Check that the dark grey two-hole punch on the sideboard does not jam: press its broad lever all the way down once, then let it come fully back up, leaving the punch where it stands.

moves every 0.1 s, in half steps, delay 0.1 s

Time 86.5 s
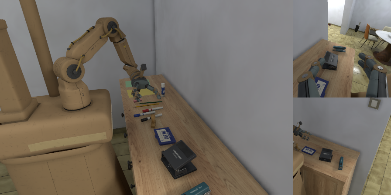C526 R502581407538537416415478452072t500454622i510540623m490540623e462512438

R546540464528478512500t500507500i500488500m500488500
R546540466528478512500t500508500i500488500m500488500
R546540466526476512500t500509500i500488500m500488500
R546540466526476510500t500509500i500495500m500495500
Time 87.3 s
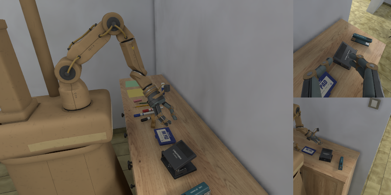C526 R522599393553571454441492419034t500473622i510522623m490521623e472510415

R532536476520478506500t500504500i500499500m500499500
R524526482516482504500t500506499i500496499m500497500
R514516488510488502500t500512497i500493498m500493498
R506506494504494500500t500500501i500503501m500503501
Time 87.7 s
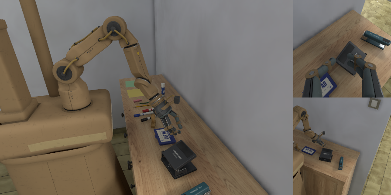C526 R527606389555578470453500412021t500481621i510516622m490516622e475512406

R502500498
hold
hold
hold
hold
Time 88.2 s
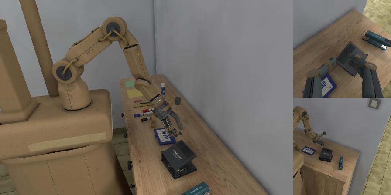C526 R527606389556578471453500412027t500479622i510520623m490520623e475512405

R502500498
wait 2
R520528486500502500500
R538552474500504500500
R540556480
R532550492
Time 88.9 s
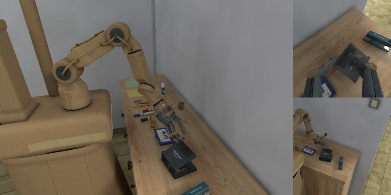C526 R532613385555578470452500412028t500479622i510520623m490521623e480522403

R520538500
R512528504
R510526504500498500500
R510528502
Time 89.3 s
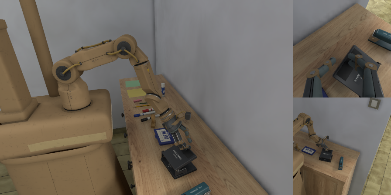C526 R536621386555577470452500412028t500479622i510520623m490522623e483529404

R510528502
R508526502
R508524500m500498500
R506522500
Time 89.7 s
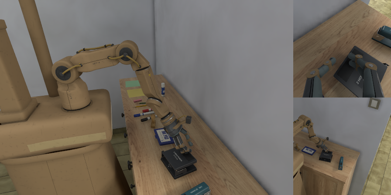C526 R537625386555577469452500412029t500479622i510520623m490523623e484533404

R506518500m500497501
R506516500
Rm500496502
hold
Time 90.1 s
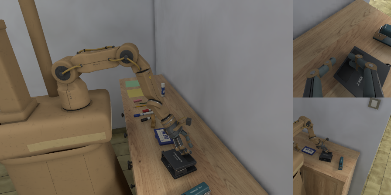C526 R537626386556577469452499412028t500479622i510520623m490522622e484534404

hold
R506506500
R504496500
R504486500m500496502
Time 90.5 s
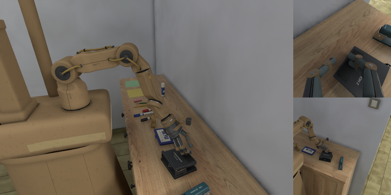C526 R537626386555578469452499412028t500479622i510520623m490521623e484533404

R500478498
R496476496
R494476494502502500500m500497500
R492478494
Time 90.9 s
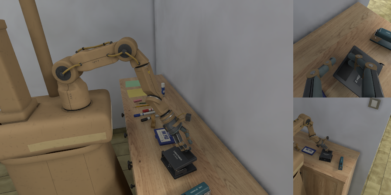C526 R536620385555578470452500412027t500479622i510520623m490520625e482527403

R492480494
R496488496m500499499
Rm500501499
R500500498500502500500m500502499
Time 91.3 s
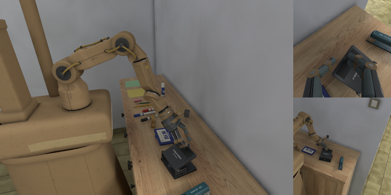C526 R534617385555578470452500412026t500479622i510520623m490518624e481524403

hold
Rm500502500
R500498500t500498500i500502500m500503500
R496478502t500492500i500508500m500508500
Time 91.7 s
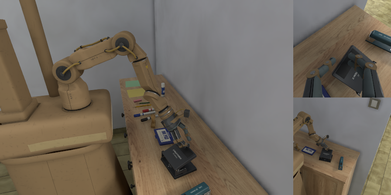C526 R534616385555578469451500413027t500478622i510520623m490520623e481524403

R490456504502498500500t500487500i500513500m500513500
R480438508502498502500t500483500i500517500m500517500
R472430512502498504500t500482500i500519500m500519500
R464430518502496504500t500481500i500519500m500520500
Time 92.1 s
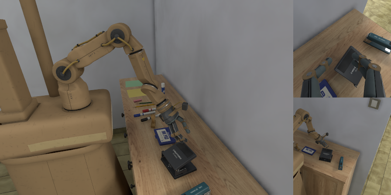C526 R531605387555578471452500412055t500464623i510534624m490534624e474511404

R460438520t500483500i500519500m500520500
R462452518500496502500t500484500i500515500m500515500
R470468514500496502500t500487500i500514499m500513499
R484484508m500508499
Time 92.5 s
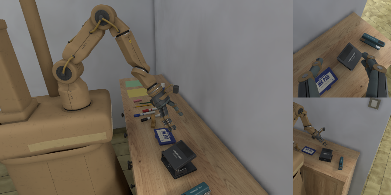C526 R522593391554579473455500411099t500443623i510556624m490556624e464501407

Rt500495499
hold
hold
hold
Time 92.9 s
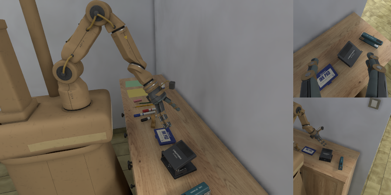C526 R521592392554580473455500411106t500437622i510563623m490562623e464500407

hold
hold
hold
hold
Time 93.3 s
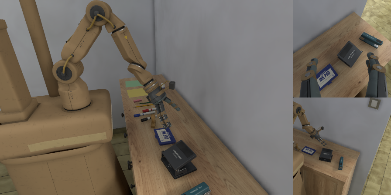C526 R521592392554580473455500411106t500436622i510563623m490563623e464500407

hold
hold
hold
hold
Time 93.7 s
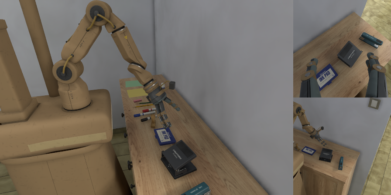C526 R521592392554580473455500411106t500436622i510563623m490563623e464500407

done
